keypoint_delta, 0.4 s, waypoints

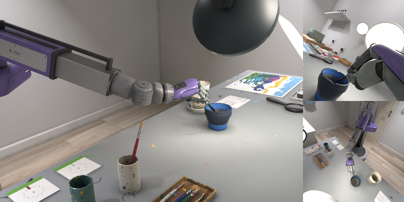R 168 335 944, 67 68 30, 71 -71 2, 0, tips 16 40 122, 21 50 120, 4 54 124, -13 48 120, -28 50 106. Camera 463, -1 33 94, 100 4 0

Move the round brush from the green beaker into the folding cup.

R506516504500500499500500499t499503498i500500500m500498499r500502500l500502501
